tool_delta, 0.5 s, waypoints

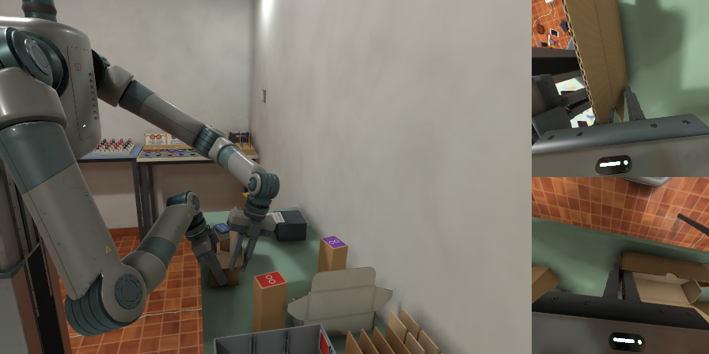R -112 590 820, 37 92 9, -25 1 97, 8. L -67 552 830, -27 96 -6, 93 28 24, 23. Base. Camera 619, 1 31 95, 100 -3 0

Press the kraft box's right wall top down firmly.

R505500510501501499492 L501503518498498500498 B500500500
